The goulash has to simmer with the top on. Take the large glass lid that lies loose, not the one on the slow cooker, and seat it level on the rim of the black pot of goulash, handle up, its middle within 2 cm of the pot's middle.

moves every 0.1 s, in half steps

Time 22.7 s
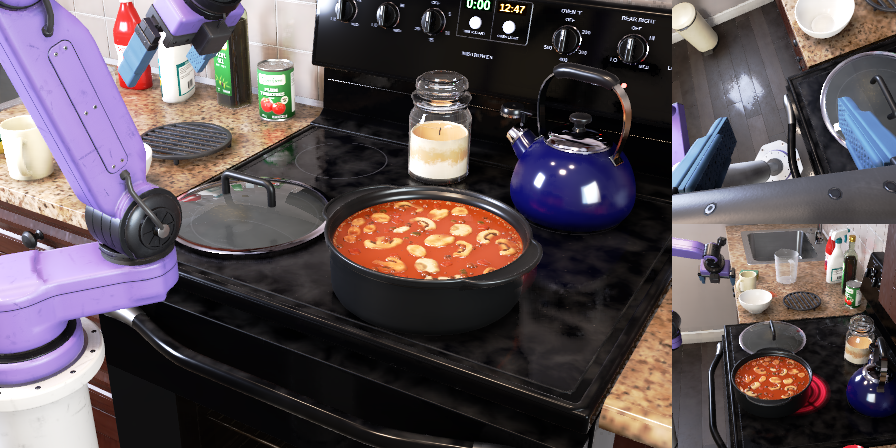C527 R446575513448575540567507574094e430529441

R500500500500500500460
R502508509501500496460
R506518522500498492460
R511532537499498485500
R518548553500498478470
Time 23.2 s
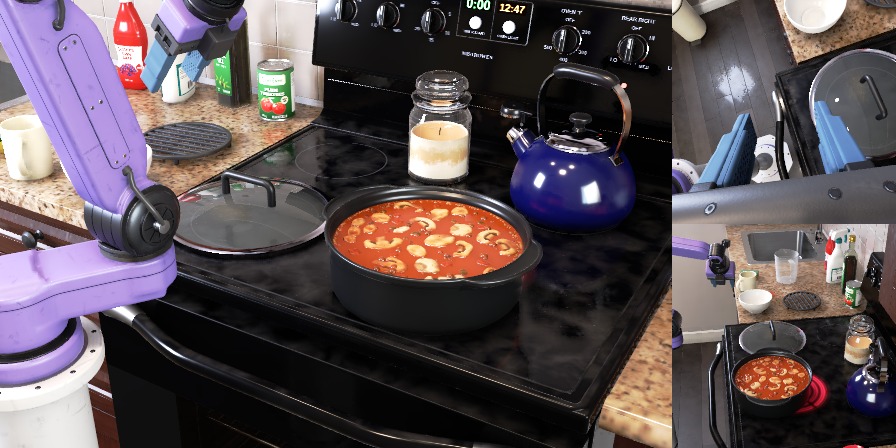C527 R448581520454579540566501575044e432528444

R522558564502498472500
R525564570502496470500
R524568572502496470500
R524568572502496468500
R525570570502498468500
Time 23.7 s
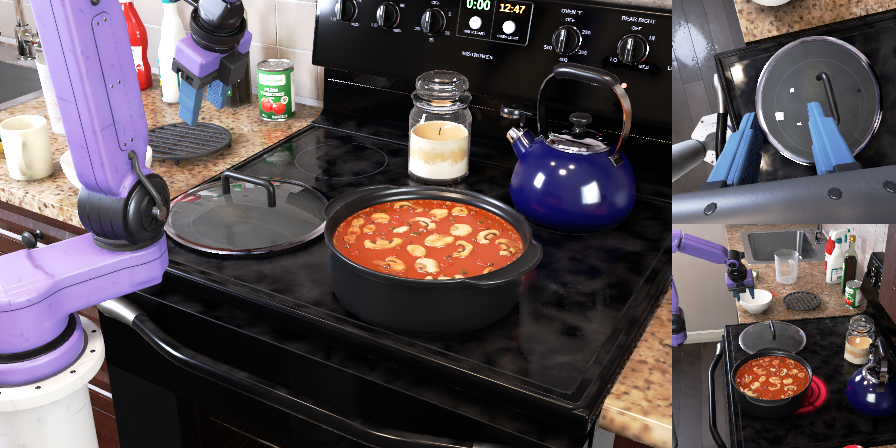C527 R454599539477589539560481578044e438525458

R525572568500498467500
R522570562500498469500
R520566551502496472500
R515554538502498478500
R510538522503500484500
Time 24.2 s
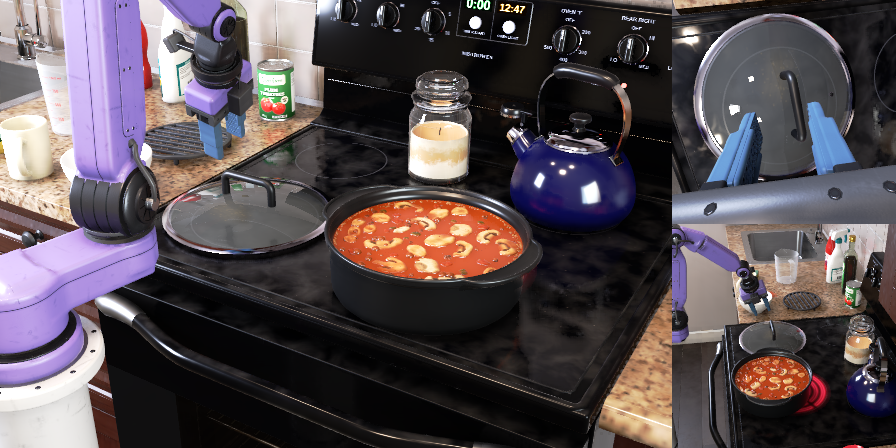C527 R459617553498592540552467579044e441525478

R506522511502500492500
hold
R502502500500500498500
hold
hold
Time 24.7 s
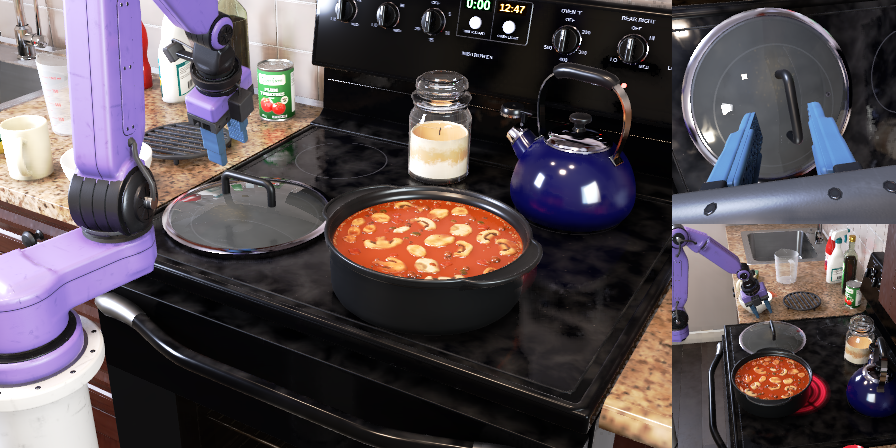C527 R460618554500591540551465579044e441526480

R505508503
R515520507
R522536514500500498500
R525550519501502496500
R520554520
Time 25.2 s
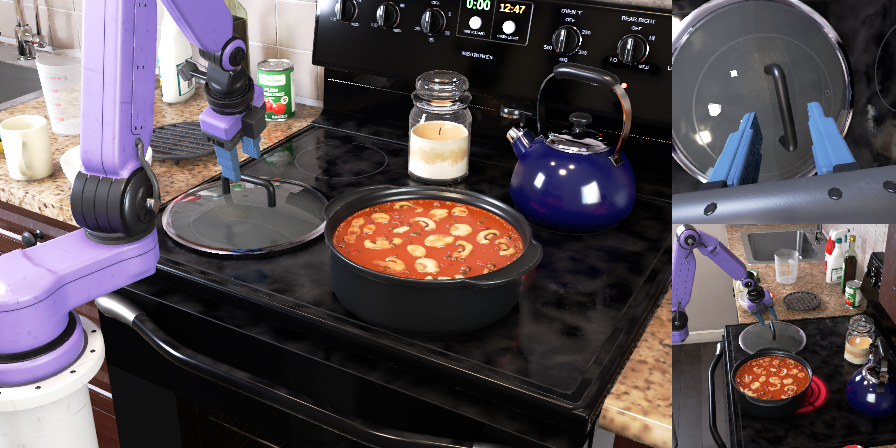C527 R465628558502591540551464578044e446528488

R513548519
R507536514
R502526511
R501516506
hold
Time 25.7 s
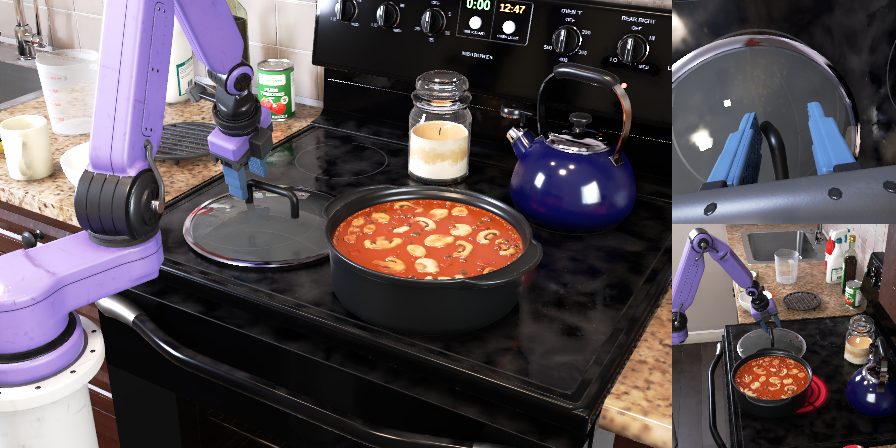C527 R466636561502591541551464578044e450531497

hold
R500500500
hold
R507500495498502500500
R515500487
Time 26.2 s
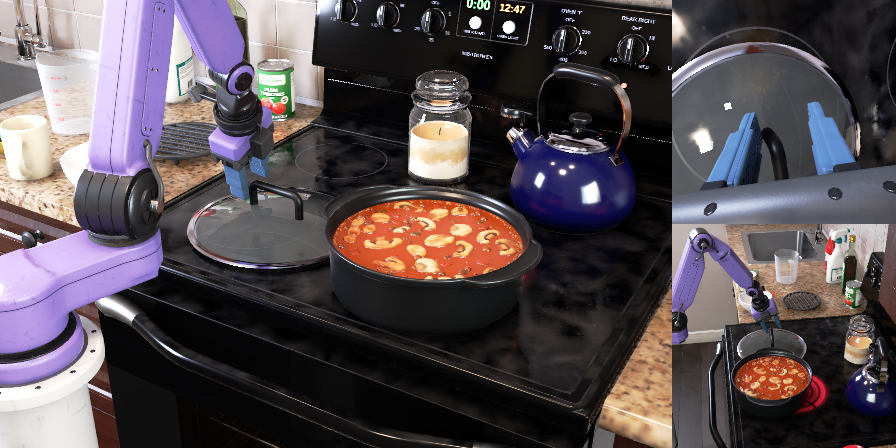C527 R467636560503592540551465578044e450531497

R525500474498504498500
R535500466499506496500
R535502466499506496500
R530502471498506498500
R523500478498504498500
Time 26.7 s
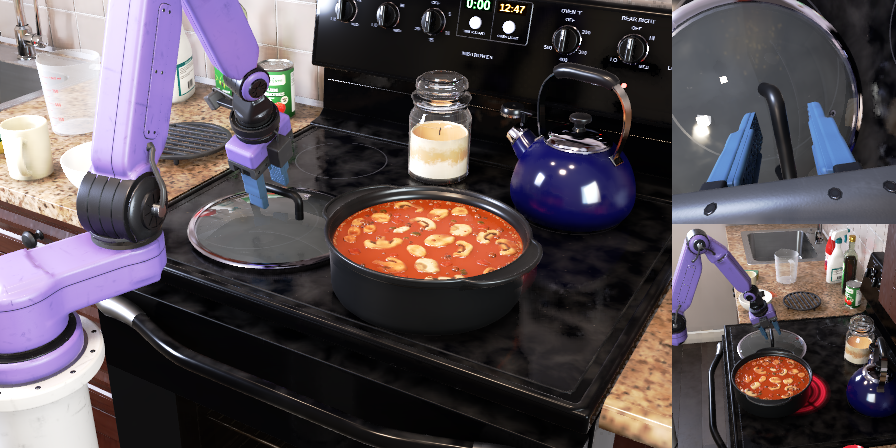C527 R475636552507592539554464576044e453531492

R518500483498504498500
R510500490
hold
hold
R500500500500500500460
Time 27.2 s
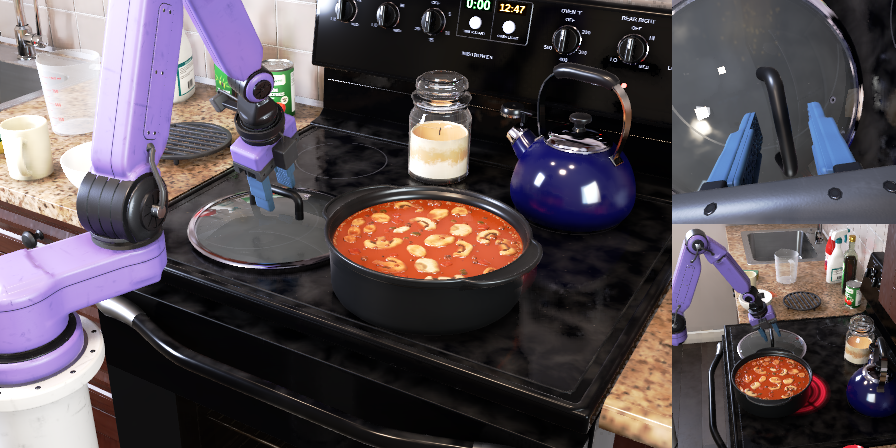C527 R477636550508592538555464575044e454530491

R502500500500500500460
R500500500500500500460
hold
R500500500500500500486
hold
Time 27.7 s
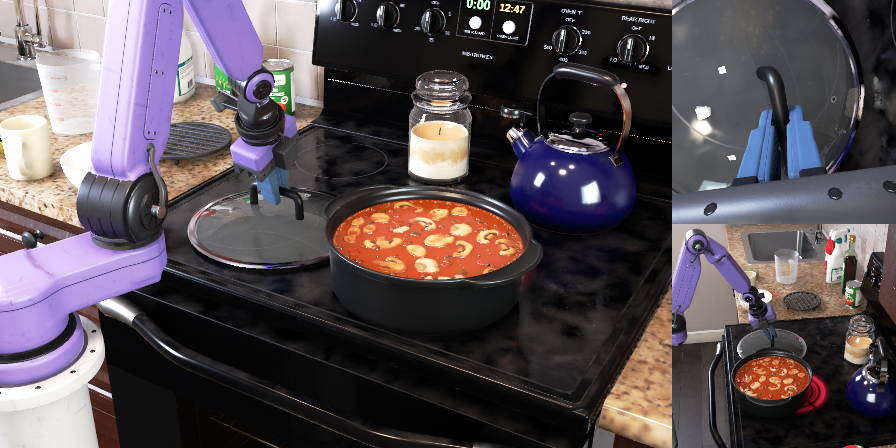C527 R477636550508592538555464575013e454530491

hold
hold
hold
hold
R500482500
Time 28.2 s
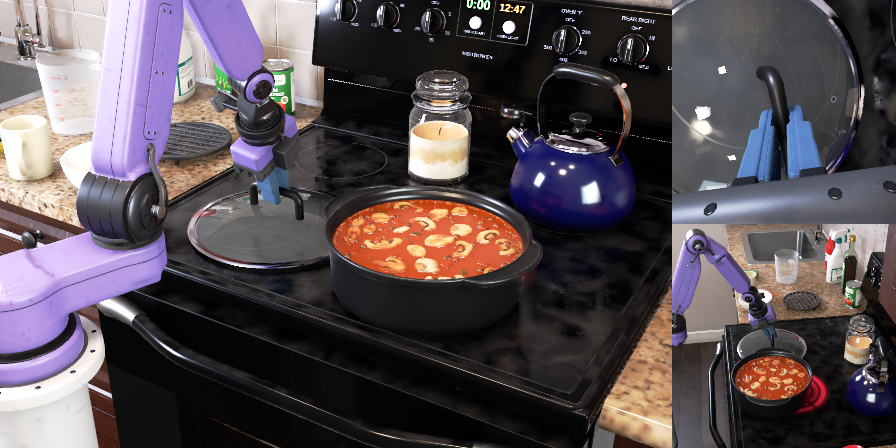C527 R477635550508592538555464575013e454530491

R500462502
R502436502502502500500
R500412500502506500500e463482448
R500400500502512498500e458484445
R502400500502516498500e459488451
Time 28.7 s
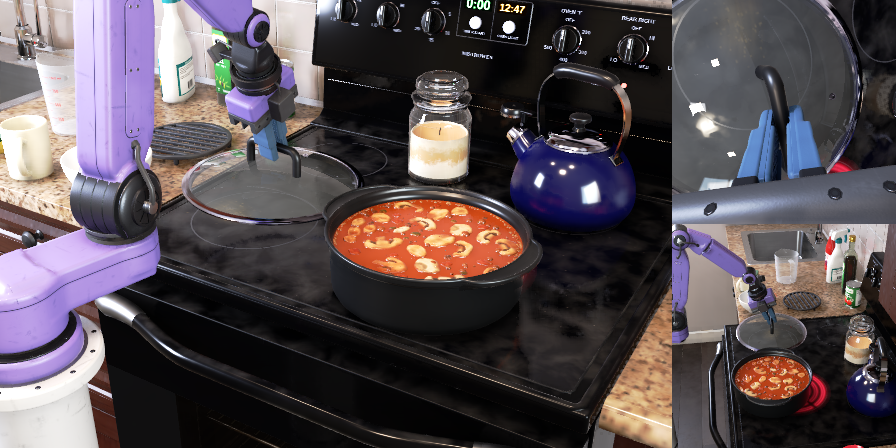C527 R477615550510592538560464572013e445526480

R509412496502516498500
R522428484498516498500
R542456465498520498500
R558478454500522498500
R569490442500522500500
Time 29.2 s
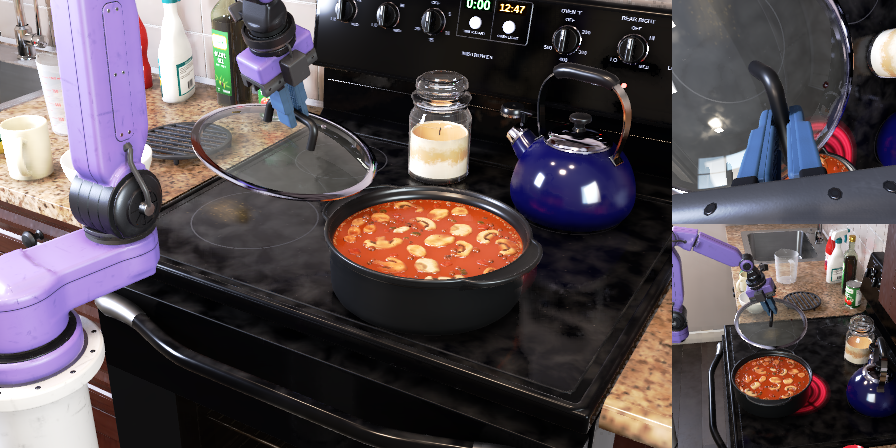C527 R487603542517592535572464559013e440525472

R576494436500526500500
R578496434500528500500
R579498432500528500500
R579496432502526500500
R579496432502524498500
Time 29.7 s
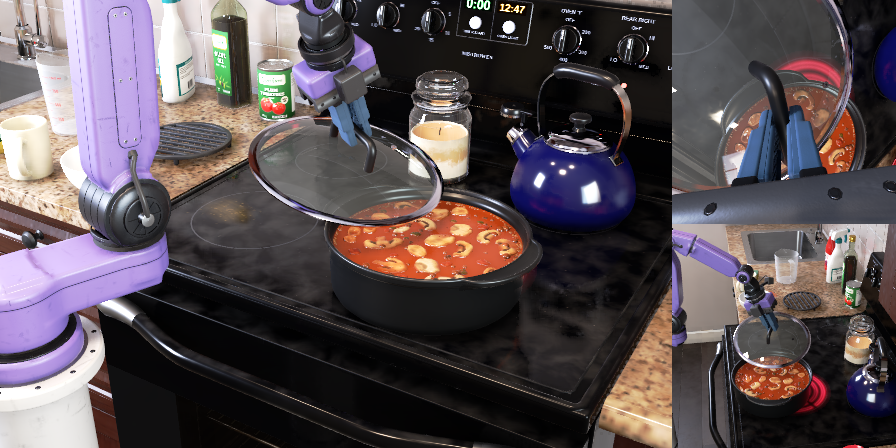C527 R509603523526592530585464539013e445525468

R578498434500522498500
R576502436500522500500
R569508440500518500500
R559512449500512500500
R540514463502508500500e535504489
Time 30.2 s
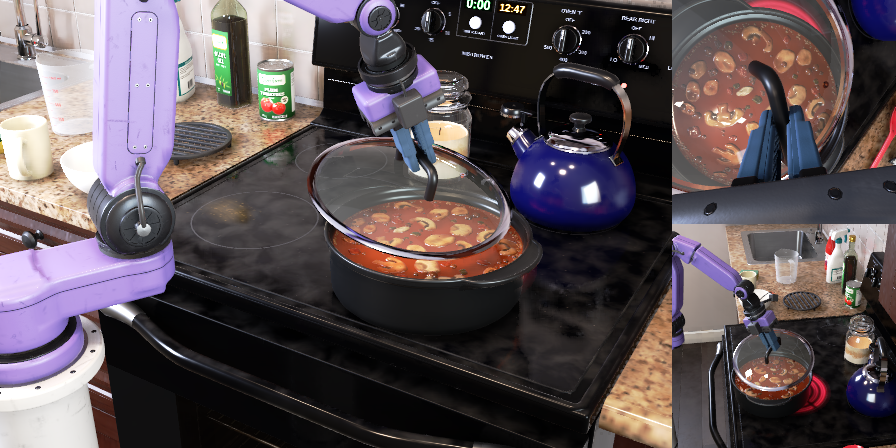C527 R529606507530592525590464525013e454526467

R523514478
R510506492
R502498498500500500500
hold
R498496500
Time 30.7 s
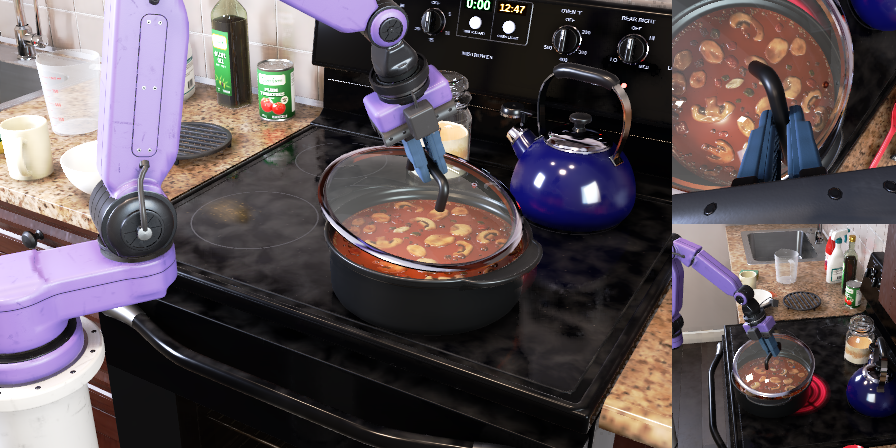C527 R531607506531592525590464524013e458526465

R498496500500500500500
R498498498495500495500
R498498498488500489500
R499498496482500486500
R499498496481500484500
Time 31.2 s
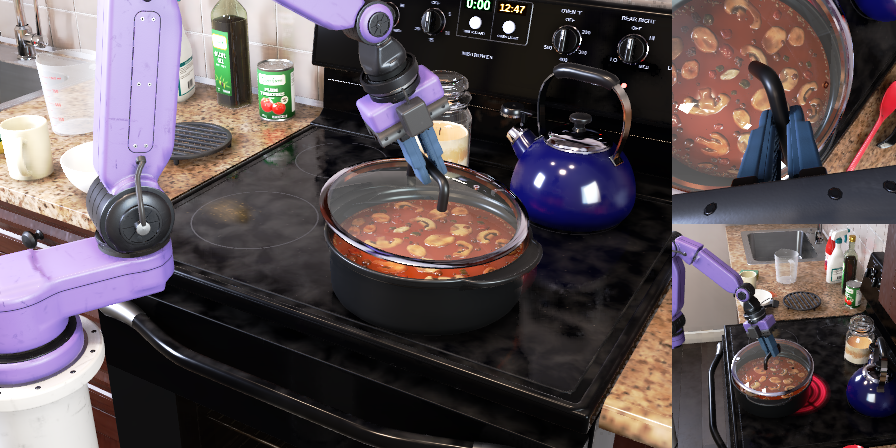C527 R531608505539591514587459528013e455526468

R499500496484500487500
R498498498489500492500
R498496500495500497500
hold
hold
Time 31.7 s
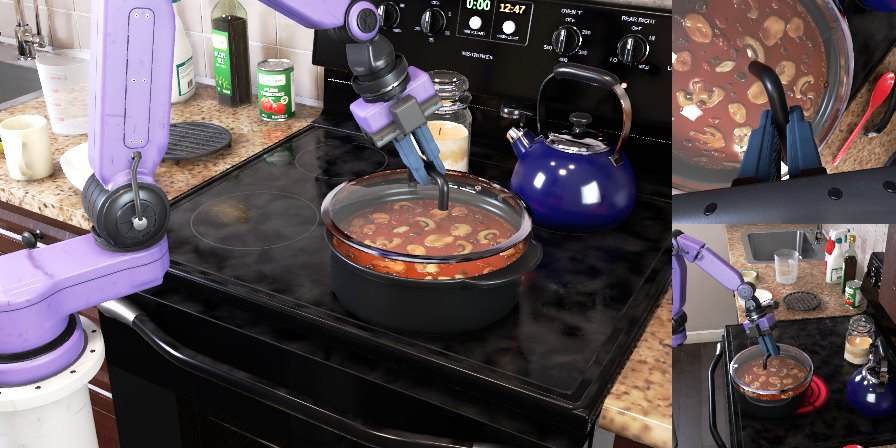C527 R530608504544590508584456531013e453526471

R502508498
R504518499
R502520498
R500516500
R498512500
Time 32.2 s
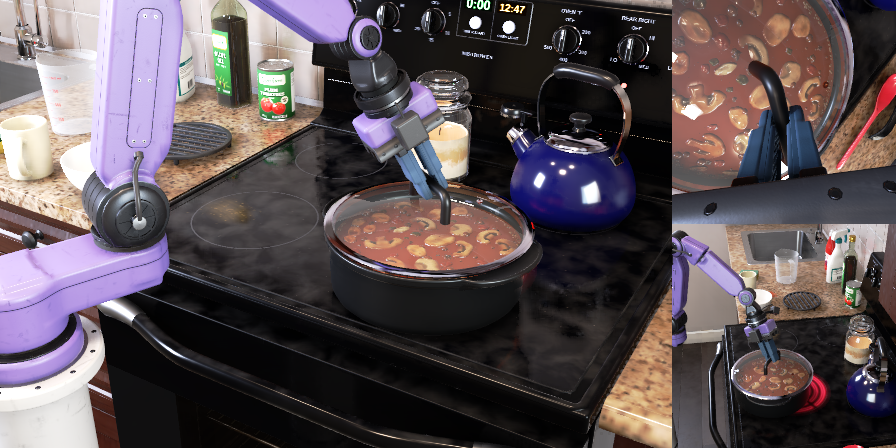C527 R531614504544590508584456531013e456527472

R498508498
hold
R498500502500500500500
hold
hold
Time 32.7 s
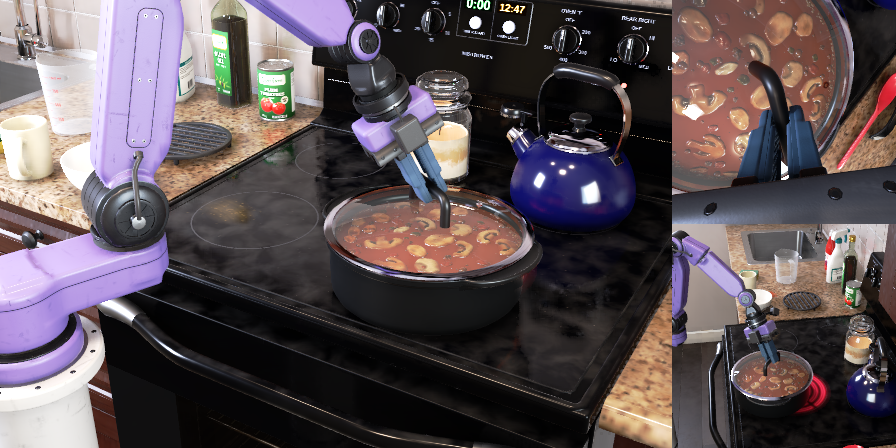C527 R531614504544589507584456532013e456527473

R500496500
hold
hold
hold
R500500500500500500532
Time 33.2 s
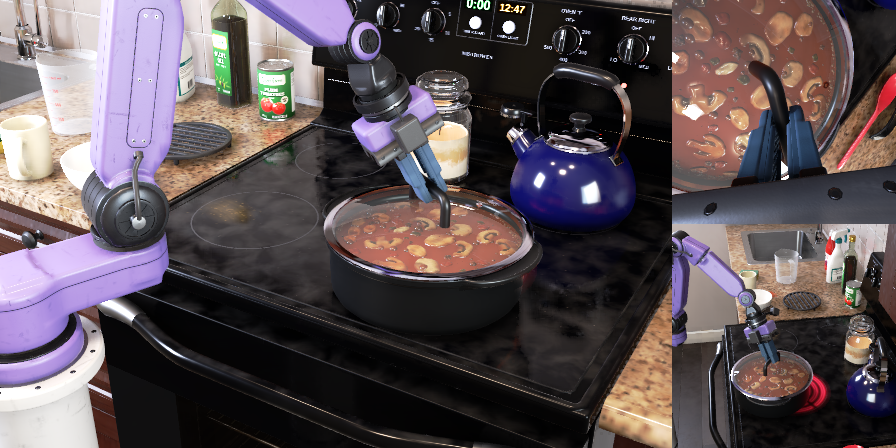C527 R531614504544589507584456532013e456527473

hold
hold
hold
hold
R494492499
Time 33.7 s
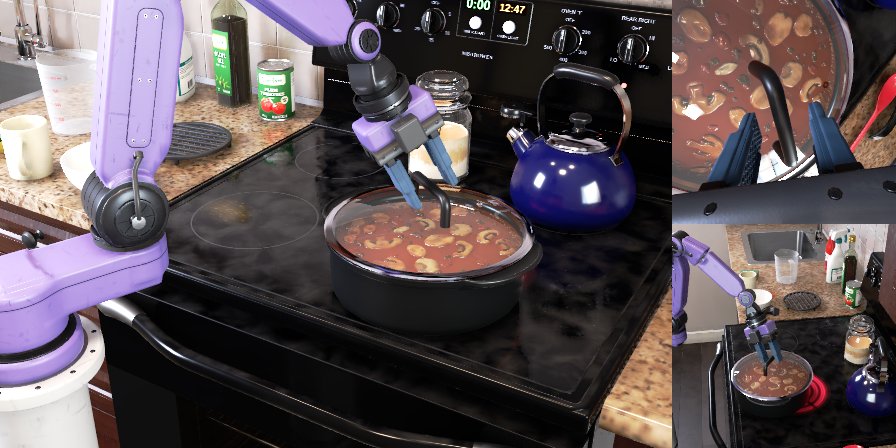C527 R531614504544589507584456532045e456527473

R486478497
R478456496
R469438492
R463426491
R461420492
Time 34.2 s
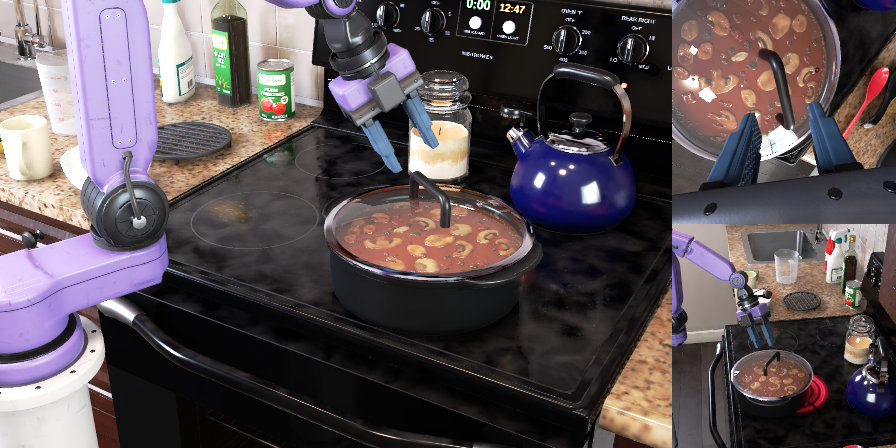C527 R523598502544589507584456531045e444525467

R463424493
R467432493
R476448495
R484466497
R492484498
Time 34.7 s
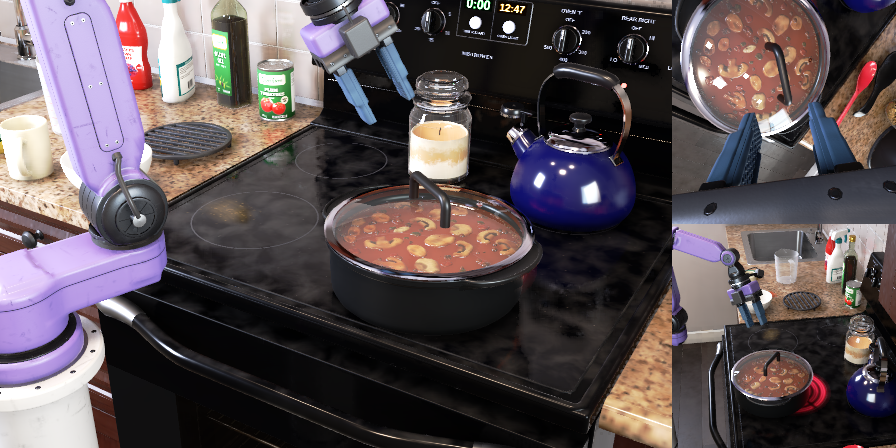C527 R516583501544589507584456531045e433526462

R498496500
hold
R500500500
hold
hold
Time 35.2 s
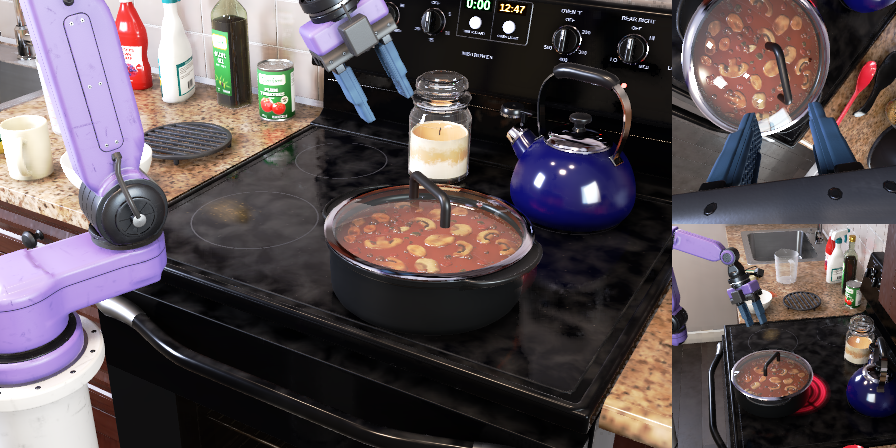C527 R516583501544589507584456531045e433526462

hold
hold
hold
hold
hold
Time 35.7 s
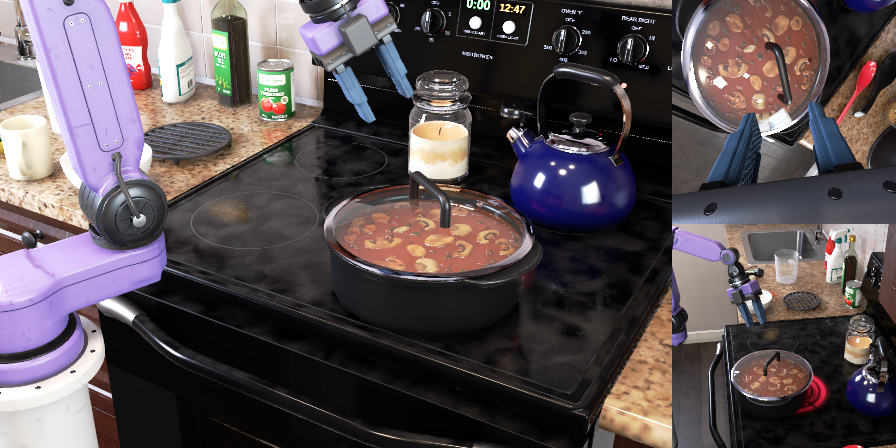C527 R516583501544589507584456531045e433526462

hold
hold
hold
hold
hold
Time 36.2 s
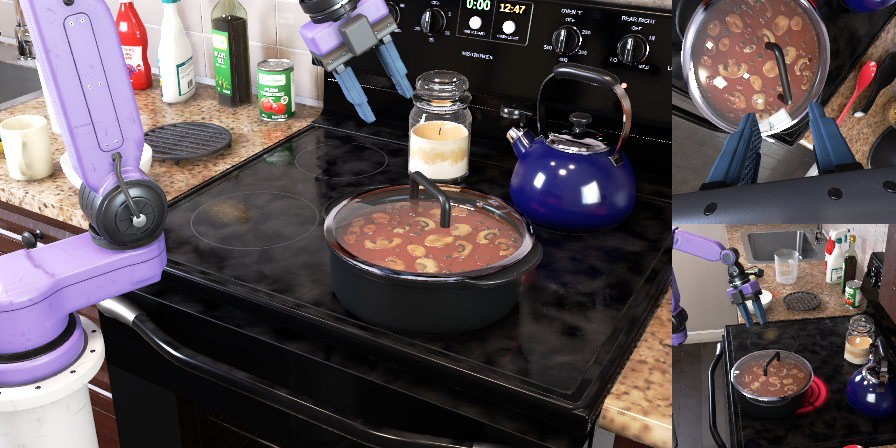C527 R516583501544589507584456531045e433526462

done
